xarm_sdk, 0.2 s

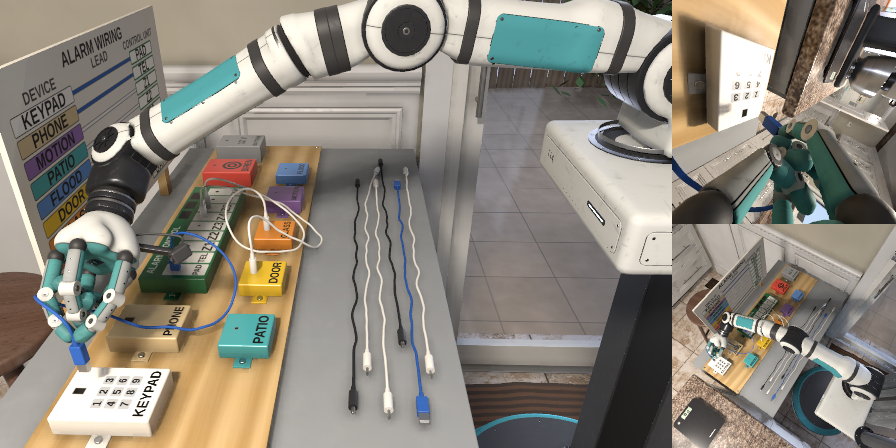R 789 263 962, 3 84 -54, 61 41 67, 16, tips 0 32 89, 6 -4 143, -3 -8 126, -7 3 143, 17 5 104. Base. Camera 462 738 1377, 4 -87 -49, -100 -4 -1
arm.set_servo_cartesian([789.5, 263.0, 962.1, 128.6, -30.3, 156.2])
arm.set_gripper_position(86)
arm.move_thumb(0.0, 31.9, 88.8)
arm.move_index(5.7, -4.4, 142.9)
arm.move_middle(-3.0, -8.4, 126.1)
arm.move_ring(-6.6, 3.1, 143.0)
arm.move_little(17.4, 4.5, 104.1)
base.move(0.0, 0.0, 0.0)

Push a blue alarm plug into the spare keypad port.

arm.set_servo_cartesian([795.4, 264.9, 946.2, 127.6, -29.0, 157.1])
arm.set_gripper_position(111)
arm.move_thumb(0.0, 27.8, 100.1)
arm.move_index(-7.8, 2.9, 132.4)
arm.move_middle(-11.3, -15.1, 111.7)
arm.move_ring(5.2, -6.6, 132.7)
arm.move_little(20.3, 6.6, 94.2)
base.move(0.0, -0.2, 0.0)
